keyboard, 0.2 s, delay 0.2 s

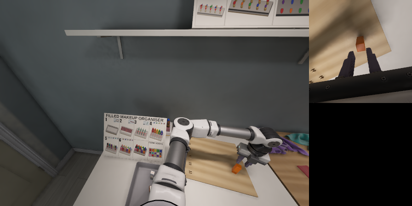R 486 595 278, 0 100 0, 86 0 -51, 27. Base. Camera 715, 0 57 82, 100 0 0

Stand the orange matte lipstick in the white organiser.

-
